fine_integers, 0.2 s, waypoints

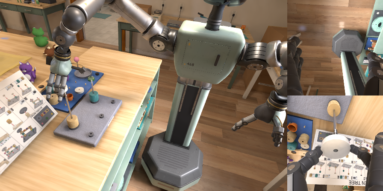R 494 -576 1128, 11 -24 -96, 93 37 1, 50, tips 0 -33 145, 23 84 143, 0 34 146, -23 78 145. L 415 250 1089, 0 0 -100, 0 -100 0, 126, tips 0 76 145, 23 -74 147, 0 -74 147, -23 -74 147. Base. Camera 987 -59 1611, -75 -21 -63, -31 95 7
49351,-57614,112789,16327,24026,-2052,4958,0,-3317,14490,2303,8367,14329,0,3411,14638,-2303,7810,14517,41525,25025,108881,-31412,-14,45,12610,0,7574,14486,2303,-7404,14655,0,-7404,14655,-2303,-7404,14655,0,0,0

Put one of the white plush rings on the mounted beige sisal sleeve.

48848,-56095,110989,16369,24091,-2025,3518,0,-2455,14350,2303,8861,13973,0,2145,14418,-2303,7802,14524,41509,25025,108929,-31416,-11,21,12610,0,7574,14486,2303,-7404,14655,0,-7404,14655,-2303,-7404,14655,1,2,-4
